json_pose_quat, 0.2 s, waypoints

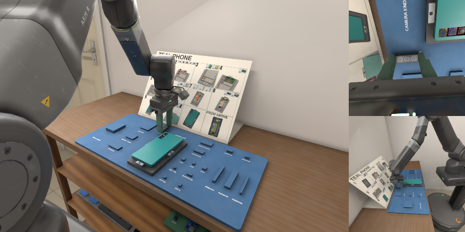R 610 120 27, 0 0 -100, -99 10 0, 45. Camera 44 -223 384, 80 43 -43, 48 -88 1
{"arm": {"position": [0.610, 0.120, 0.027], "rotation": [0.000, -0.671, 0.742, -0.002], "gripper": 0.045}}

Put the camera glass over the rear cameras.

{"arm": {"position": [0.610, 0.120, 0.032], "rotation": [-0.001, -0.671, 0.742, -0.002], "gripper": 0.039}}
